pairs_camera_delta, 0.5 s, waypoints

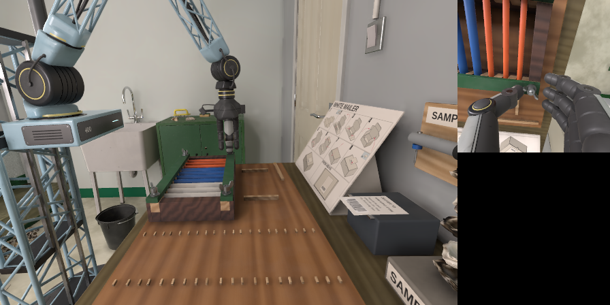R 2 -25 902, 5 96 27, -4 -27 96, 37, tips 0 -31 176, 30 29 178, 0 29 178, -30 29 178. Camera 322, -5 -96 -27

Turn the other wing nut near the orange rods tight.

position x=-11 y=+3 z=-4 rotation rx=-0.2 ry=+0.8 rz=+0.2 grip=+1 thumb thumb_x=+0 thumb_y=+0 thumb_z=+0 index index_x=+0 index_y=+0 index_z=+0 middle middle_x=+0 middle_y=-1 middle_z=+0 ring ring_x=+0 ring_y=+0 ring_z=+0
